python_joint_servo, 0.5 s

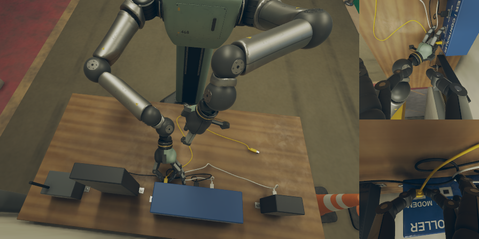R joints 73 29 -91 91 -39 -49 33, 715 -76 863, 73 8 -68, -8 100 4, 7, tips 0 -13 143, 23 78 145, 0 12 145, -23 78 145. L joints 118 14 -103 76 -72 33 -28, 604 -13 1115, 4 -30 -95, 99 -11 8, 27, tips 0 23 145, 23 -103 129, 0 -21 147, -23 -103 129. Torso joints 711. Base. Camera 875 -22 1724, -47 -2 -88, -10 99 2
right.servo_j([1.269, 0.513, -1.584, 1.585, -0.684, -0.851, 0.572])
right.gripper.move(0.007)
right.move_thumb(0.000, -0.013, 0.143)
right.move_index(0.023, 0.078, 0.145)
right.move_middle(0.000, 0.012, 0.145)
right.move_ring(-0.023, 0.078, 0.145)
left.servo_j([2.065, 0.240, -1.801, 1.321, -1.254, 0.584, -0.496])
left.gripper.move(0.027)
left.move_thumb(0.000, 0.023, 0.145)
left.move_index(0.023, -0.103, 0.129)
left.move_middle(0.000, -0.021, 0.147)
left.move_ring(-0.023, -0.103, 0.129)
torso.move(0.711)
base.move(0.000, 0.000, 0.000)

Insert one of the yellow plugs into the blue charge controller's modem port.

right.servo_j([1.269, 0.514, -1.583, 1.589, -0.688, -0.856, 0.576])
right.gripper.move(0.000)
right.move_thumb(0.000, 0.002, 0.135)
right.move_index(0.023, 0.090, 0.139)
right.move_middle(0.000, -0.015, 0.130)
right.move_ring(-0.023, 0.088, 0.140)
left.servo_j([2.040, 0.330, -1.799, 1.408, -1.241, 0.559, -0.517])
left.move_index(0.023, -0.102, 0.129)
left.move_ring(-0.023, -0.102, 0.130)
